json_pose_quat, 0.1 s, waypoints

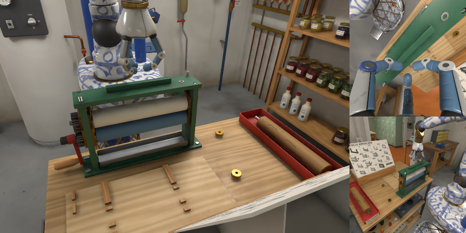R 433 13 291, 0 -1 -100, 98 21 -1, 23, tips 0 -20 132, 17 9 132, -17 10 132. Base. Camera 987 -125 519, -77 34 -54, 39 92 2
{"arm": {"position": [0.433, 0.013, 0.291], "rotation": [0.004, 0.628, 0.778, -0.006], "gripper": 0.023, "thumb": [0.000, -0.020, 0.132], "index": [0.017, 0.009, 0.132], "middle": [-0.017, 0.010, 0.132]}, "base": [0.000, 0.000, 0.000]}

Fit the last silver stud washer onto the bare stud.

{"arm": {"position": [0.427, 0.107, 0.292], "rotation": [0.002, 0.619, 0.786, -0.001]}}
